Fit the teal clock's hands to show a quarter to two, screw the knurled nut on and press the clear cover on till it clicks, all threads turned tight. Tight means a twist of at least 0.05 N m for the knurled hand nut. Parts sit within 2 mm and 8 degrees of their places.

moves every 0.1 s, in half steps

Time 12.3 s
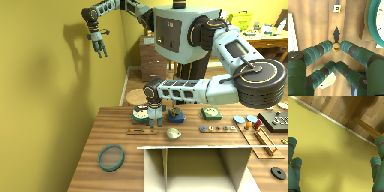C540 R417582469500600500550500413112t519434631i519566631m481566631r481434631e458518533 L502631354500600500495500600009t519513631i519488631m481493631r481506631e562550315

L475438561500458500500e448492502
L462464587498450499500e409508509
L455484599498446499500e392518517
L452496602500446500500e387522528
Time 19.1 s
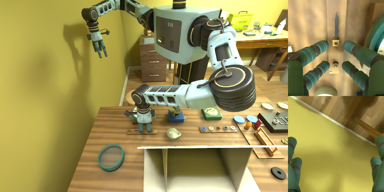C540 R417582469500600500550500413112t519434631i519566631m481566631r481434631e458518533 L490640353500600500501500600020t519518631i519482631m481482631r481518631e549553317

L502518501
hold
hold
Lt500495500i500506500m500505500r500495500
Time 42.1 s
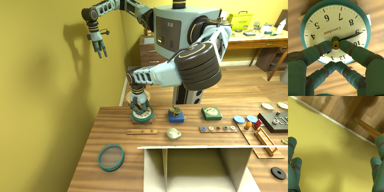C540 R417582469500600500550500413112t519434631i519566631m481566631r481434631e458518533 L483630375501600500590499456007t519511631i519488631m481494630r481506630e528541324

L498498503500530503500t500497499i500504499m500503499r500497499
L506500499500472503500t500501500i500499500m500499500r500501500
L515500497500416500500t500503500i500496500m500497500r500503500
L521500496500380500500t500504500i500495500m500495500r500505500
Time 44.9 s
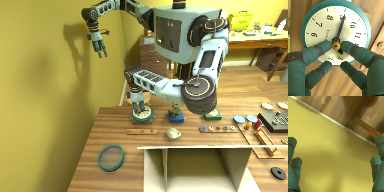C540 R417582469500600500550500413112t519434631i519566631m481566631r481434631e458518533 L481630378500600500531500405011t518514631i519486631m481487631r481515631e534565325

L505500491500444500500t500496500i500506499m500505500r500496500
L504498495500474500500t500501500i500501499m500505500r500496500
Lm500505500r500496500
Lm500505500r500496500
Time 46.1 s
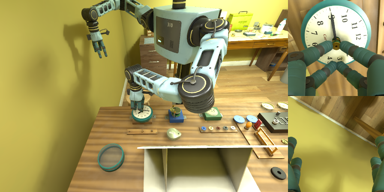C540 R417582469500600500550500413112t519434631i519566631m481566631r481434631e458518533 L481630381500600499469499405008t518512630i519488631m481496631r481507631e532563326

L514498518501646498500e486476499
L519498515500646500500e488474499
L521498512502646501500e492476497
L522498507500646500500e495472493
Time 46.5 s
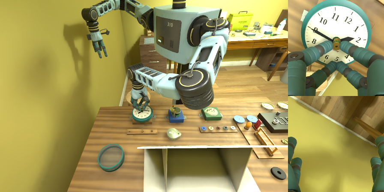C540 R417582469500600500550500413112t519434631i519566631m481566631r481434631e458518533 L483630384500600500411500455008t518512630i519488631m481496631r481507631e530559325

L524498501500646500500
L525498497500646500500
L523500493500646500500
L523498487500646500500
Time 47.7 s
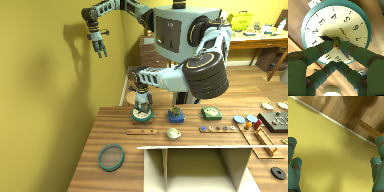C540 R417582469500600500550500413112t519434631i519566631m481566631r481434631e458518533 L488630376500600501569499573008t518513630i519488631m481496631r481507631e533546321

L484500488500648500500e485478506
L481498492500648500500e480478510
L480498497500646500500
L482498501500642500500
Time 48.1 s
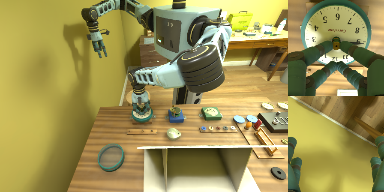C540 R417582469500600500550500413112t519434631i519566631m481566631r481434631e458518533 L485630375501600500600499492008t518512630i519488631m481496631r481507630e530541323

L483498505500624500500
L489498504500592500500t500495498i500509496m500509495r500491496
L499498502500532500500t500498500i500503499m500503499r500497499
L507498498500472503500t500501500i500499500m500499500r500501500
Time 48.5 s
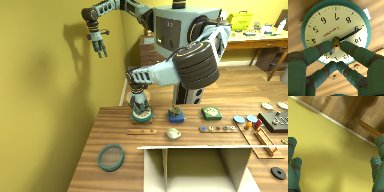C540 R417582469500600500550500413112t519434631i519566631m481566631r481434631e458518533 L483630376501600500586499449009t518513631i519488631m481495631r481507631e527540324

L517500495499416502500t500503500i500497500m500497500r500503500
L522500495500382500500t500505500i500495500m500495500r500505500
L524500499500362500500t500504500e519512489
L524500501500356500500t500500499i500498500m500495500r500505500e517512491
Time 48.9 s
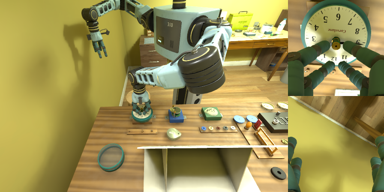C540 R417582469500600500550500413112t519434631i519566631m481566631r481434631e458518533 L486630375501600500599500517018t518518631i519483631m481490631r481512631e530542323

L524500509500354500500t500499500m500492500r500505500e512512494
L521498512500354500500e511518496
L518498516500354500500t500500501r500503500
L515500520499354502500
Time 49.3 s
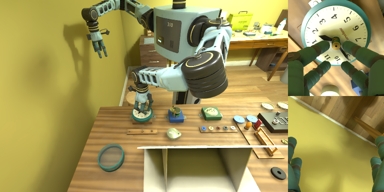C540 R417582469500600500550500413112t519434631i519566631m481566631r481434631e458518533 L489630377501600500548499587017t518517631i519483631m481483631r481516631e532545322

L508500522499354502500
L504500524499354502500
L500500523500354500500e492524507
L495500522500354500500e491526508
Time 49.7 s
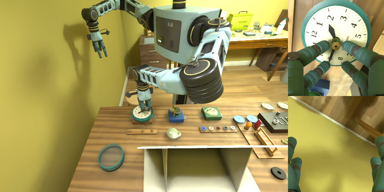C540 R417582469500600500550500413112t519434631i519566631m481566631r481434631e458518533 L489630381500600500462500593017t518517631i519483631m481483631r481517631e532550322

L491500518502352501500e490522510
L486500514499352502500
L481498511499354502500
L479498507500354500500
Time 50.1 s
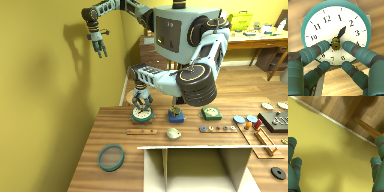C540 R417582469500600500550500413112t519434631i519566631m481566631r481434631e458518533 L486630384500600500404500528017t518517631i519483631m481483631r481517631e530554324

L480500502502354501500
L482500496500354500500
L483500492500354500500
L484500488500354500500e505518504
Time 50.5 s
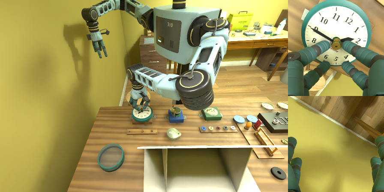C540 R417582469500600500550500413112t519434631i519566631m481566631r481434631e458518533 L482630383500600500418500442017t518517631i519483631m481483631r481517631e530560325

L485500483499354502500e507514501
L490500480499354502500
L496500476499354502500
L500500477500358500500t500495500i500505500m500505500r500495500
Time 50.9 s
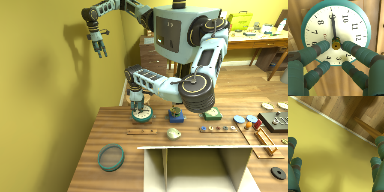C540 R417582469500600500550500413112t519434631i519566631m481566631r481434631e458518533 L480630380500600500494500400017t518517631i519483631m481483631r481517631e532563325

L503498480500378500500
L506498487500406500500t500495500i500505500m500505500
L505500491500442500500t500499500m500505500r500495500
L505500497i500500499m500505500r500495500
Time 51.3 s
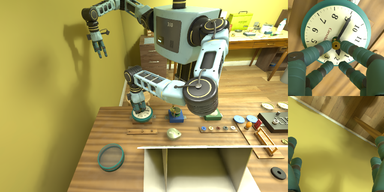C540 R417582469500600500550500413112t519434631i519566631m481566631r481434631e458518533 L481630378500600500544500410010t518513632i519487632m481488631r481512631e535566325

Lm500505500r500495500
Lm500505500r500495500
Lm500504500r500495500
L502500501499504502500t500496498i500505499m500504498r500496498
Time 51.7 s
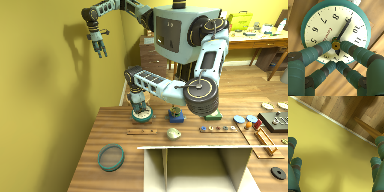C540 R417582469500600500550500413112t519434631i519566631m481566631r481434631e458518533 L481630377500600500547500412011t518513631i519486631m481493632r481507632e536566325

L499498504500526500500t500492497i500510497m500509495r500492496
L498498509500554500500t500490496i500513495m500512493r500489493e486488502
L499498514500592500500r500489494e482482501
L502500520500620500500i500512495e478478503
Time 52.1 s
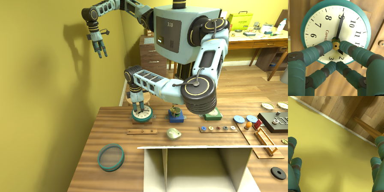C540 R417582469500600500550500413112t519434631i519566631m481566631r481434631e458518533 L480630379500600500511500401008t518511631i519488631m481495630r481506630e534564325

L505498522500638500500
L510498523500644500500
L515498520500646500500
L519498518500646500500
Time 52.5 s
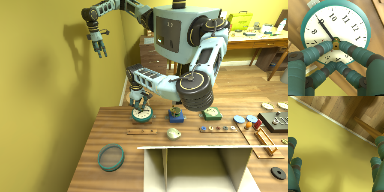C540 R417582469500600500550500413112t519434631i519566631m481566631r481434631e458518533 L482630383500600500430499428008t518512631i519488631m481495630r481506630e531561326

L523498513501646498500
L524498509501646498500e494474495
L526500503500646500500e498470493
L525500497500646500500
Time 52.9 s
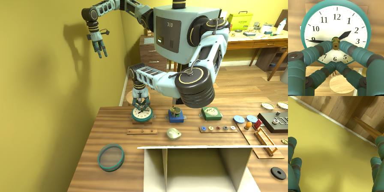C540 R417582469500600500550500413112t519434631i519566631m481566631r481434631e459518533 L486630384500600500400500510008t518512631i519488631m481495630r481506630e530557325

L525498491500646500500
L523498487500646500500
L519498482500646500500
L516498480500646500500
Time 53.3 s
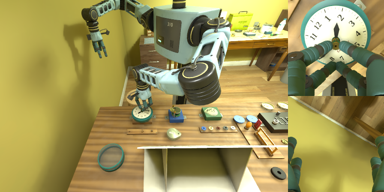C540 R417582469500600500550500413112t519434631i519566631m481566631r481434631e458518533 L489630383500600500436500577008t518512631i519488631m481495630r481506630e531552323

L510498477500646500500e506468492
L506500477500646500500e502466494
L500498477500646500500
L495498478500646500500
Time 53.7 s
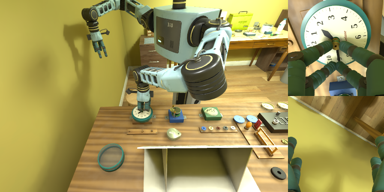C540 R417582469500600500550500413112t519434631i519566631m481566631r481434631e458518533 L490630378500600500531500595008t518511631i519488631m481495630r481506630e532547322

L490498480500646500500
L486500482500646500500
L483498486500646500500
L479498491500646500500e481476508
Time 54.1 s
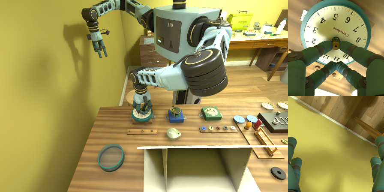C540 R417582469500600500550500413112t519434631i519566631m481566631r481434631e459518533 L487630375500600500594499535008t518512631i519488631m481495630r481506630e532544322

L480498497500646500500
L479498501500642500500
L483498505500622500500
L488498506500592500500t500494498i500510496m500508496r500492496
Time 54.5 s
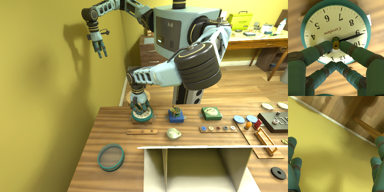C540 R417582469500600500550500413112t519434631i519566631m481566631r481434631e458518533 L483630375501600500590499456008t518512631i519488631m481495630r481506630e528540324

L498498503500532500500t500498499i500503499m500503499r500497499
L507498498500472500500t500501500i500499500m500499500r500501500
L515500494499416502500t500503500i500497500m500497500r500503500
L522500495499380502500t500504500i500495500m500495500r500505500
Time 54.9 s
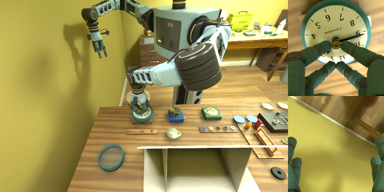C540 R417582469500600500550500413112t519434631i519566631m481566631r481434631e459518533 L484630375501600499597499474013t518514631i519486631m481492630r481508630e528541324

L524500499499362502500t500505500i500494500m500491500r500508500e519510489
L526500503502356501500t500502500i500497500r500508500e516510492
L524500509502354501500i500500501e516516492
L523500513500354500500i500501500m500497500e512520494
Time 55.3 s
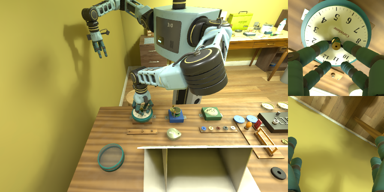C540 R417582469500600500550500413112t519434631i519566631m481566631r481434631e459518533 L488630376500600500581500558019t518517631i519482631m481484631r481516630e531543322

L518498516500354500500r500502501
L514500518500354500500
L508500522500352500500
L504500524500354500500
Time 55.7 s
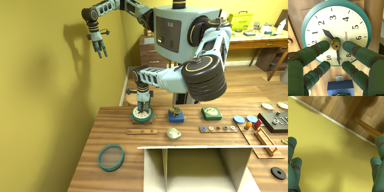C540 R417582469500600500550500413112t519434631i519566631m481566631r481434631e458518533 L490630379501600500505500600018t518517631i519483631m481483631r481518631e532548322

L500500523500354500500e492524507
L495500522499354502500e488522509
L491498518499354502500e490524510
L486498514500354500500e490524510
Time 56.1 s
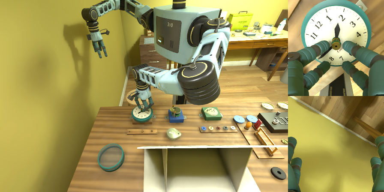C540 R417582469500600500550500413112t519434631i519566631m481566631r481434631e458518533 L488630383500600500426500567018t518517631i519483631m481483631r481518631e531552323

L483498512500354500500
L479500507500354500500
L480500502499354502500
L480500497499354502500
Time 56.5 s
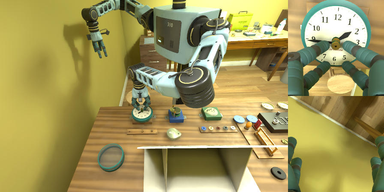C540 R417582469500600500550500413112t519434631i519566631m481566631r481434631e458518533 L484630384500600500401500484018t518517631i519483631m481483631r481518631e530557325

L482500491499354502500
L483500486500354500500e506520502
L488500483502354501500e510516500
L490500480499354502500
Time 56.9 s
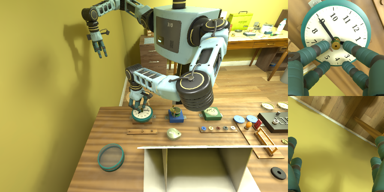C540 R417582469500600500550500413112t519434631i519566631m481566631r481434631e459518533 L481630382500600500451500413018t518517631i519483631m481483631r481518631e531561325

L497500478499354502500
L500498477500358500500t500495500i500504500m500504500r500494500
L503498480500378500500
L504500485500404500500t500495500i500504500r500494500
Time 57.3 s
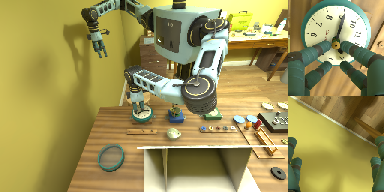C540 R417582469500600500550500413112t519434631i519566631m481566631r481434631e459518533 L481630378501600500530500405011t518513631i519486631m481486631r481513631e534564325

L506500492499442502500t500495500i500505500m500504500r500494500
Lt500500499i500499500m500504501r500494500
Li500499500r500494500
Lt500500499m500505500r500495499
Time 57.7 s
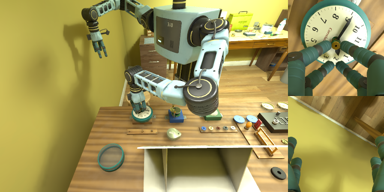C540 R417582469500600500550500413112t519434631i519566631m481566631r481434631e458518533 L481630377500600499547499412012t518513631i519486631m481490631r481507631e536566325

Lm500506500
L502500501500504500500i500503499m500502499
L500500503500524500500t500496499i500508498m500506497r500493497
L499500507500550500500t500494498i500510496m500509495r500490495e486486502
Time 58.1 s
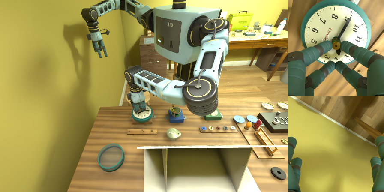C540 R417582469500600500550500413112t519434631i519566631m481566631r481434631e458518533 L481630378500600499540499408009t518513631i519487631m481492631r481505631e535566325

L500498513500588500500t500495498i500508497m500508496r500491496
L501498518500616500500
L504498521500634500500m500507497r500492497
L508498522500640500500t500496499i500507498r500493497
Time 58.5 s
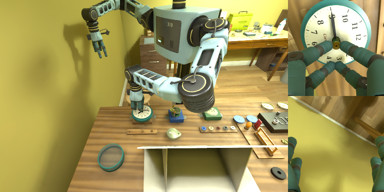C540 R417582469500600500550500413112t519434631i519566631m481566631r481434631e458518533 L481630381500600499471499404009t518513630i519488631m481493631r481505631e532563325

L514498518501642498500i500506498m500506497
L518500516501642498500e486474499
L520500513500642500500
L524498509500642500500
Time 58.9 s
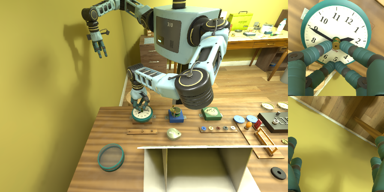C540 R417582469500600500550500413112t519434631i519566631m481566631r481434631e458518533 L483630384500600500408500460009t518512631i519487631m481492631r481505631e530559325

L525498504500642500500
L524498499500642500500
L525500494500642500500
L523500487500642500500e507472491
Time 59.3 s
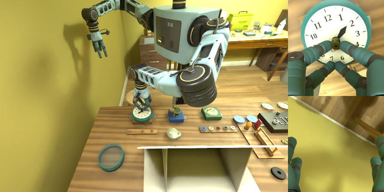C540 R417582469500600500550500413112t519434631i519566631m481566631r481434631e458518533 L487630384500600500411500545009t518512631i519487631m481492631r481505631e530555324

L520500485500642500500e507470491
L516498482500642500500e506470492
L512498479500642500500e509474492
L509498476500642500500e508474493
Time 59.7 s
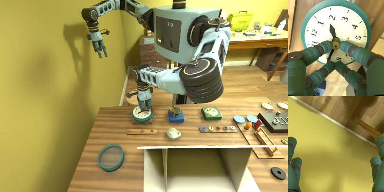C540 R417582469500600500550500413112t519434631i519566631m481566631r481434631e458518533 L489630381500600500477500597009t518512631i519487631m481492631r481505631e532550322

L503500477500642500500e504472495
L499500479500642500500
L493498479500642500500
L489498481500638500500
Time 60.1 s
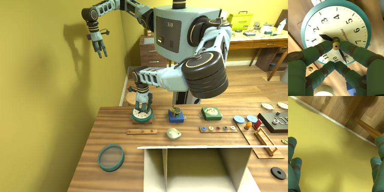C540 R417582469500600500550500413112t519434631i519566631m481566631r481434631e458518533 L489630377500600500559500581009t519513631i519488631m481492631r481505631e532545322

L488500486500620500500
L492500491500592500500
L497500495500556500500
hold
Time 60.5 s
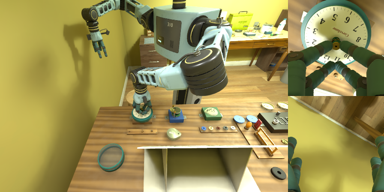C540 R417582469500600500550500413112t519434631i519566631m481566631r481434631e458518533 L487630375500600500591500541009t519513631i519487631m481492631r481505631e532543322

hold
hold
hold
L498500499500524500500t500491496i500514494m500513494r500487493
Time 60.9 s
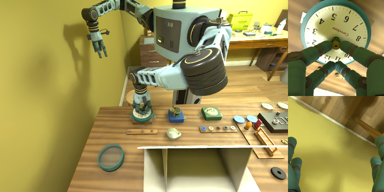C540 R417582469500600500550500413112t519434631i519566631m481566631r481434631e458518533 L487630375500600500592500539009t519512631i519487631m481492631r481504631e532543322

L494500498500550500500t500485493i500523488m500523487r500477486
L490500497499576502500t500481489i500530482m500529481r500471480
L487500497499588502500t500481490e484486508
L487498500500596500500e480482512
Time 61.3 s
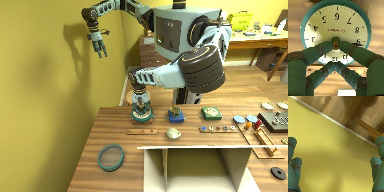C540 R417582469500600500550500413112t519434631i519566631m481566631r481434631e458518533 L485630375500600500600500494006t519511630i519489630m481493630r481503630e530542323

L488498503500598500500e481486511
L488498506500590500500t499482491
L491498505500578500500
L495498503500550500500
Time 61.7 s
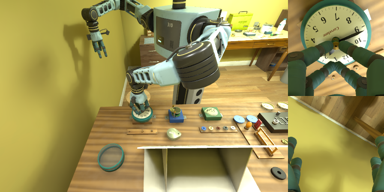C540 R417582469500600500550500413112t519434631i519566631m481566631r481434631e459518533 L483630376500600500583500445006t519511630i519489630m481493630r481503630e527540324

hold
hold
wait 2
Lt500491496i501516493m500515492r500485492
Lt500501500i500501500m500499500r500499500
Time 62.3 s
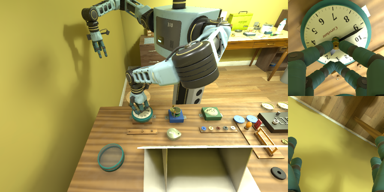C540 R417582469500600500550500413112t519434631i519566631m481566631r481434631e459518533 L482630376500600500580500440007t519512630i519488631m481493630r481504630e527540325

Lt500502500i500498500m500498500r500502500
Lt500504500i500496500m500496500r500504500
Lt500507500i500493500m500491500r500513500
Lt499507501i500493500r500513500
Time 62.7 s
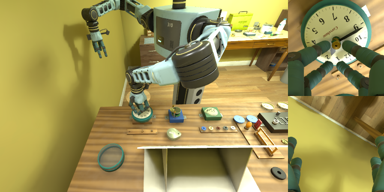C540 R417582469500600500550500413112t519434631i519566631m481566631r481434631e459518533 L482630376500600500580500440019t519518630i519483631m481486631r481511631e527540325

Lt499502501i500497500
Lm500497500r500505500
L503490500t500503500i500496500m500494500r500506500
L503470500
